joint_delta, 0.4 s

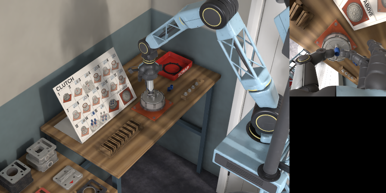R joints -18 28 -16 111 10 42 38, 669 47 112, 2 -1 -100, 73 -68 2, 13, tips 0 -21 157, 30 96 175, 0 15 160, -30 94 177. Torso joints 487. Base. Camera -359 1367 1486, 48 -60 -65, -78 -63 1

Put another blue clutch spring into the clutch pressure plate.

R496502498500499498508487t500503499i500498501m500494498r500500500 B500500500
